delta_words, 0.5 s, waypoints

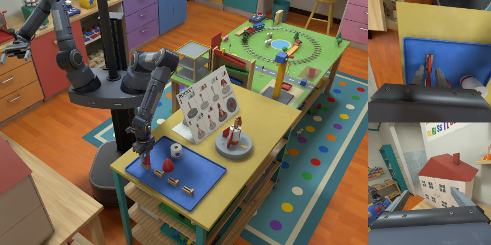R -860 898 1532, 13 7 -99, -99 10 -13, 110. L -189 1253 1192, 0 100 0, 61 -1 79, 28. Base. Camera 1328, 0 65 76, 100 0 0

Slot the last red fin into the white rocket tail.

R right 1 away 1 tipaway 0 L down 8 near 1 tipaway 0 close 28 B500500500
